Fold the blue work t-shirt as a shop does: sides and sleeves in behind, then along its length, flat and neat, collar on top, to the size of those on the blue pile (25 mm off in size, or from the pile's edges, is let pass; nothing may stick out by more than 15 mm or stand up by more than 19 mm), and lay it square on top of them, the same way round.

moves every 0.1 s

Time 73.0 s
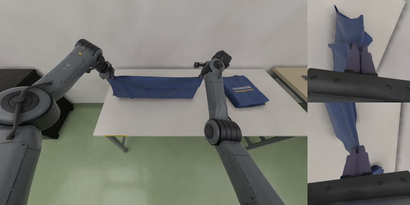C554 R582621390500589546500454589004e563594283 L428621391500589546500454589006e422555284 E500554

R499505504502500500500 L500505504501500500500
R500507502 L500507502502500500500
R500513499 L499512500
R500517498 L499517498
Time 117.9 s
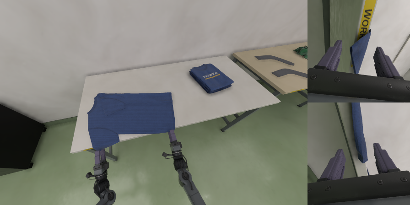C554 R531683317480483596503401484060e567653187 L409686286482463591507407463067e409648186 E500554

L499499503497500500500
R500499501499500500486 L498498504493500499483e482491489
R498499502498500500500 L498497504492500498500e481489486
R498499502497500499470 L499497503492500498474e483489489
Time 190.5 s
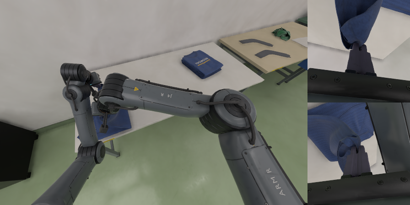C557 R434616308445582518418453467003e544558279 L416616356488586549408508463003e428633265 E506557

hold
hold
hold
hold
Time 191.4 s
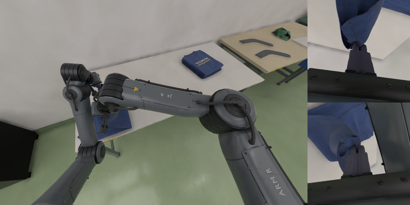C557 R434616308446582518418453467003e544558279 L416616356488586549407509463003e428633265 E506557

R502500501 L502500501 B499502500
R503500501 L503500501 B498503500
R504500501 L503500501 B498503500
R504500501 L504500502 B498504500
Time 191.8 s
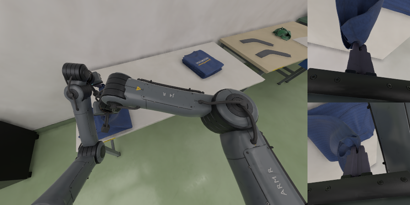C557 R435616308446582518418453467003e546558280 L418616356488586549408508463003e429632265 E506557

R505500502 L505499503 B498505500
R505500503 L505499502 B497506500
R506500503 L506500502 B496506500
R507500502 L508501503 B496507500
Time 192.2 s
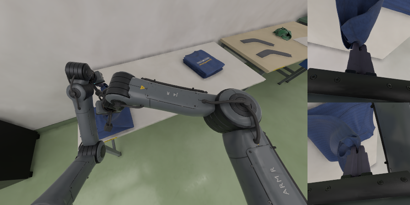C557 R438616309446582518418453467003e548558280 L420616357488586549408508463003e429632266 E506557

R508500503 L509501503 B496507500
R508499504 L508500504 B496508500
R509499504 L509499504 B496509500
R510500504 L510500504 B495510500
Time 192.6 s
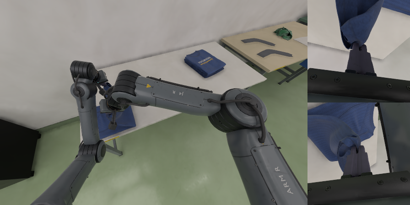C557 R442616311446582519418453467003e552559281 L424616359488586549408508463003e430631267 E506557

R510500504 L510500504 B494510500
R511500504 L511500504 B494510500
R512500505 L512500505 B494511500
R513500506 L512499505 B494512500
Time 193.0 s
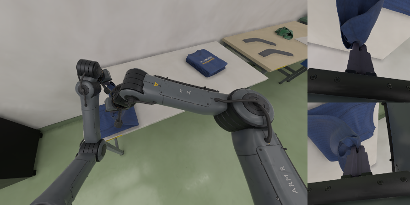C557 R446616313446582519418453466003e556559281 L429616361488586549408508463003e430630268 E506557

R512500505 L512499505 B494512500
R512500504 L513500505 B494513500
R514500506e513496499 L514501506 B493513500
R514499506e512495499 L514500506 B493513500
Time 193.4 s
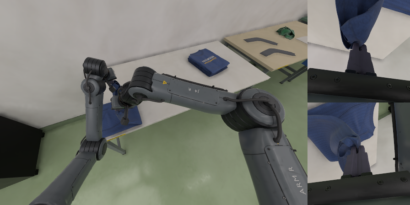C557 R453616316445582519418453467003e562558281 L435616363488586549408508463003e432628270 E506557

R514499506e512501500 L515499505 B493514500
R515500506e511503500 L515500506 B492514500
R515501506e512501499 L514500507 B492514500
R515501505e514498498 L515500506 B492515500
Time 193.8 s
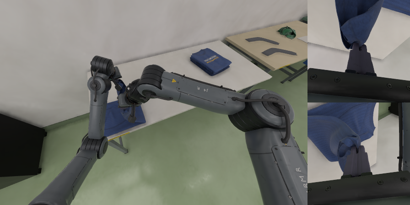C557 R460616318446582518418453467003e567559281 L442616366488586549408508463003e433627271 E506557

R515499507e514498498 L516499506 B492515500
R515499507e511502499 L515500506 B492515500
R516500506e511503499 L515500506 B493515500
R516501506e512500498 L515500506 B492515500
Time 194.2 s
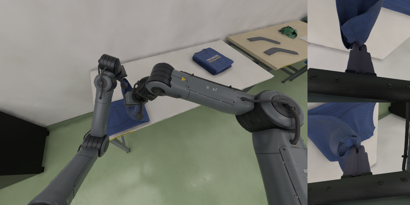C557 R466617321446582518418453467003e573560280 L449617369488586549408508463003e435625273 E506557

R516500507 L516500507 B492515500
R516500506 L516500506 B492515500
R515499506 L516499506 B492515500
R515500507 L516500507 B492515500
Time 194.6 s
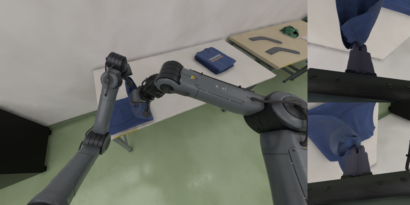C557 R472616323445582519418453467003e577559279 L455616371488586549408508463003e436622275 E506557

R515500506 L516500507 B492515500
R516500506 L515500506 B492515500
R515500506 L515500506 B492515500
R515500506 L515500506 B493514500
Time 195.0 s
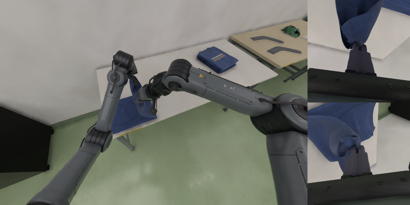C557 R480616326445582518418453466003e583560278 L462616374488586549408508463003e440619278 E506557

R515500507 L515499506 B493514500
R515500506 L515499506 B493514500
R514500506 L513500506 B493514499
R513500505 L513501505 B493513500
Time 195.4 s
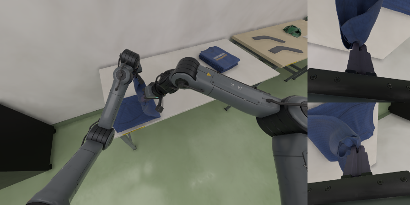C557 R486616329445582518418453466003e586560276 L468617377488586549407508463003e442616280 E506557

R513500506 L514499505 B493513500
R513500505 L513499505 B493512500
R512500505e506496497 L512500505 B493512500
R512500505 L512500505 B494511500
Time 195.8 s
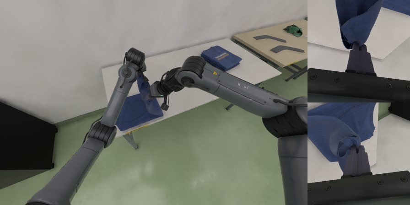C557 R491616331446582518418453467003e590560275 L474616379488586549408509463003e445613281 E506557

R511499505 L511500505 B495511500
R511500505 L511500505 B495510500
R510500504 L510499504 B495510500
R510500503 L509500503 B495509500
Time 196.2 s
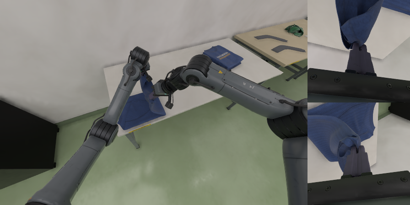C557 R496616333446582518418453467003e592559274 L479616381488586549408509463003e447610282 E506557

R509500503 L509500503 B495509500
R508500504 L509500504 B495508500
R507500503 L508499503 B496507500
R507500503 L507500503 B497506500
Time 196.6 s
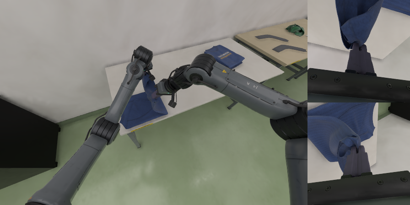C557 R500616335445582518418453467003e594560273 L483616382488586549407509463003e450607284 E506557

R507499503 L506500503 B497506500
R506499503 L505500502 B497506500
R504500502 L504500501 B498505500
R503500501 L504500501 B498503500
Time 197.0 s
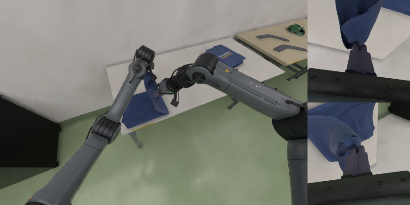C557 R502616336445582518418453467003e595559272 L485616383488586549408509463003e451606284 E506557

R503500501 L504499502 B498502500
R503500501 L503500501 B499502500
hold
L500500501 B500501500
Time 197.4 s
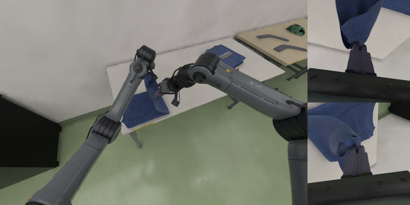C557 R503616336445582518418453467003e596560272 L485616384488586549408509463003e452605284 E506557

R501500500
hold
hold
hold
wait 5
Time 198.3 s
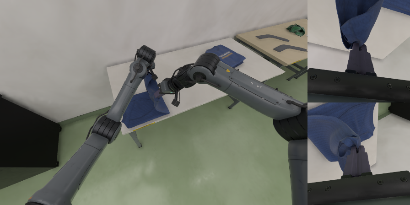C557 R503616336446582518418453467003e596560272 L486616384488586549407509463003e452605284 E506557

R496503498500500499500 L496503498500500498500
R491507496500500498500 L491507496500500497500
R487509495500499497500 L487509495501500496500
R486510495500499496500 L487510495501500495500
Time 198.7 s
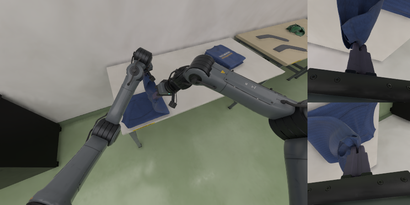C557 R500619334448583518417455466003e593560273 L482619382492586550408513463003e450610282 E506557

R486511495500500495500 L486511495501500495500
R485512495500500495500 L485512494500501494500
R484513494500499495500 L484514493500501494500
R484515493501499495500 L484515493501500494500
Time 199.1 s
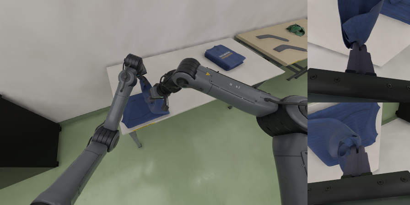C557 R493624332454587518414462465003e585560276 L476624380500587550409521464003e447618277 E506557

R483516493501500495500 L483516494501500493500
R483516493500500495500 L483517494501500492500
R483517493500499494500 L483517493501500493500
R483518493500499494500 L483518493501501493500
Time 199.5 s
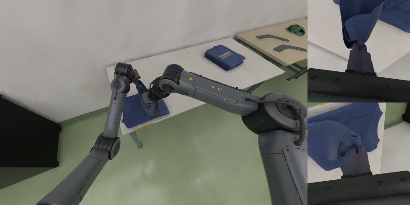C557 R486631329461590518412469464003e576561279 L468631377510585551412531465003e447627270 E506557

R483519493500500494500e476499504 L484519493501501493500
R483519493500500495500e474502504 L484519493501500493500
R484519493501499495500e476505503 L484519494501500494500
R485520494501499496500 L484519494501500494500
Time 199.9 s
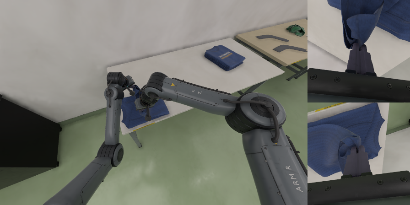C557 R478640326469593518410477463003e565563281 L461640374519583553415541466003e451633263 E506557

R485519494500500496500 L485520494501501495500
R486518494500500496500 L486519494501501495500
R486520495501500496500 L486520495501500495500
R487519495501500496500 L487519495501500495500
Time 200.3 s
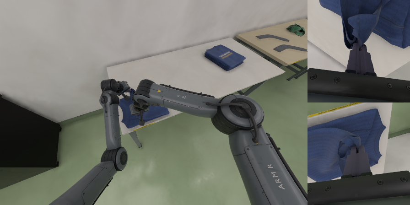C557 R472649324475595518409483463003e555566281 L455648371526580554419548467003e455635258 E506557

R488518495501500496500 L489519495501500495500
R489517496500500496500 L490517496501500496500
R490516496500500497500 L490516496501501496500
R491515496501500497500 L491515497501501496500
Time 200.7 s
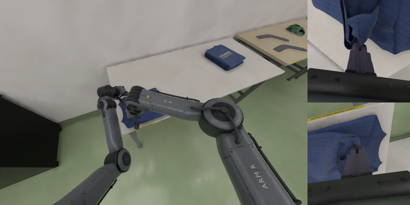C557 R467656322480596519408488463003e546570281 L450656369532577555422554469003e460635256 E506557

R493513496501500497500 L493513497500500497500
R494511497500500498500 L495511497500500498500
R497506499 L496507499
L499502500500500499500
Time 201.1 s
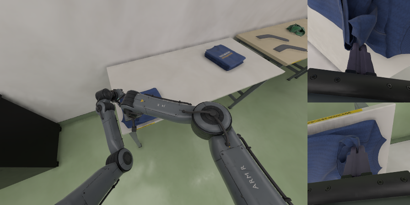C557 R465661321483597519408491463003e541572280 L447661368535576555424557469003e461635256 E506557

hold
R500500500
hold
hold
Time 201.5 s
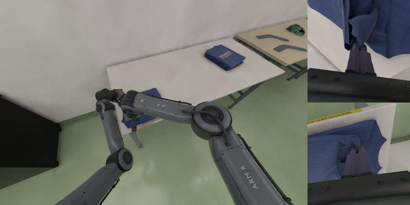C557 R465661321483597519408491463003e541572280 L447661368535576555424557469003e461635256 E506557

hold
hold
hold
R501500500e500495500 B500501500
R502500501e499496501 L502500501 B499502500
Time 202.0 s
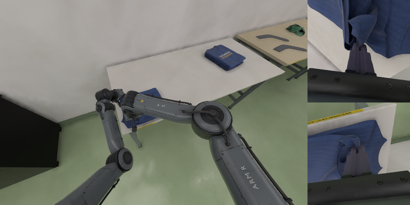C557 R465661321483597519408491463003e541572280 L447661368535576555424557469003e462635256 E506557

R502500502 L503500502 B498503500
R504500501 L503500501 B498503500
R505500501 L505500501 B498504500
R506500503 L507500503 B497506500
